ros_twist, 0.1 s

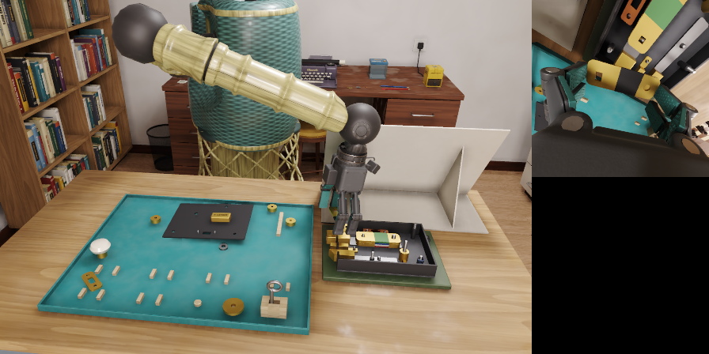R 733 47 90, -1 -14 -99, 100 -7 0, 100. Base. Camera 1492 -305 641, -85 21 -48, 24 97 0

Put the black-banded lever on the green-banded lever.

twist: {linear: {x: 0.026, y: 0.054, z: 0.001}, angular: {x: 0.04, y: 0.01, z: 0.71}}
gripper: {position: 0.090}
cmd_vel: {linear: {x: 0.000, y: 0.000}, angular: {z: 0.00}}
